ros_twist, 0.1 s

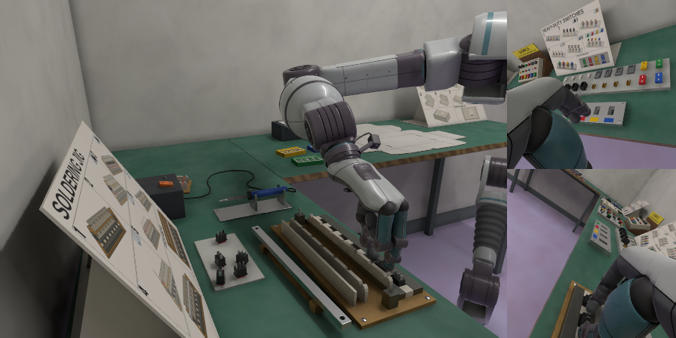R 699 -313 843, 13 13 -98, 65 74 19, 7, tips 23 38 152, 24 76 154, 9 56 78. L 718 -22 1033, 0 0 -100, -100 0 0, 119, tips 22 14 152, 30 -130 154, 6 -130 154. Camera 1232 -228 1174, -80 -50 -32, -52 85 -3

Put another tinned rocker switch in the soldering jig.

right_twist: {linear: {x: -0.001, y: 0.002, z: 0.006}, angular: {x: 0.00, y: 0.00, z: 0.00}}
right_gripper: {position: 0.009}
right_thumb: {thumb_x: 0.000, thumb_y: 0.000, thumb_z: 0.000}
right_index: {index_x: 0.000, index_y: 0.000, index_z: 0.000}
right_middle: {middle_x: 0.000, middle_y: 0.000, middle_z: 0.000}
left_twist: {linear: {x: 0.000, y: 0.000, z: 0.000}, angular: {x: 0.00, y: 0.00, z: 0.00}}
left_gripper: {position: 0.119}
left_thumb: {thumb_x: 0.000, thumb_y: 0.000, thumb_z: 0.000}
left_index: {index_x: 0.000, index_y: 0.000, index_z: 0.000}
left_middle: {middle_x: 0.000, middle_y: 0.000, middle_z: 0.000}
